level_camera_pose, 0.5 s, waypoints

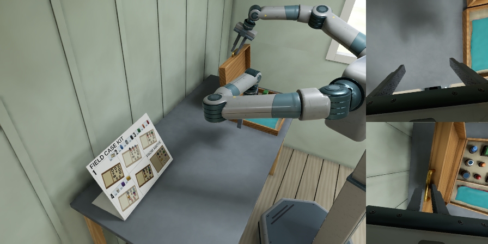R 333 666 1622, -29 94 17, 81 34 -48, 23. L 336 867 1163, 0 100 0, 53 0 85, 128. Base. Camera 1045, 0 61 80, 100 0 0
R583667655471594517581534452023 L584717541500600500553500585128 B500500500

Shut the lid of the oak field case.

R583667656470594517581534453019
